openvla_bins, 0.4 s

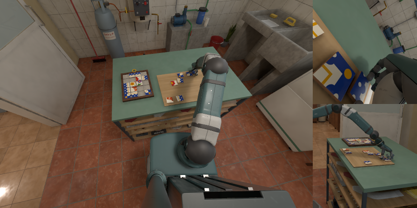R 367 -306 1000, 31 44 84, -12 -86 50, 29, tips 16 17 108, 16 77 109, 6 43 73. Base. Camera 723, 0 -50 -87

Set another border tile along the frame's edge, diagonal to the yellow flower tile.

133 129 128 128 128 139 36 127 126 128 127 130 128 128 128 126 128 128 128
